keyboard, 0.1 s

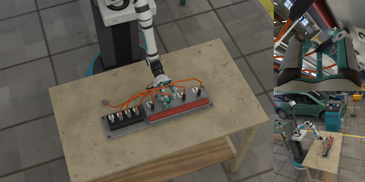R 98 1703 1033, 32 18 -93, 95 -6 31, 13, tips 0 -16 133, 50 -16 152, 8 13 132, -8 11 132, -42 -14 150. Base. Camera 2618, -4 84 54, 100 4 0

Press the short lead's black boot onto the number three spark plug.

> f1 x13
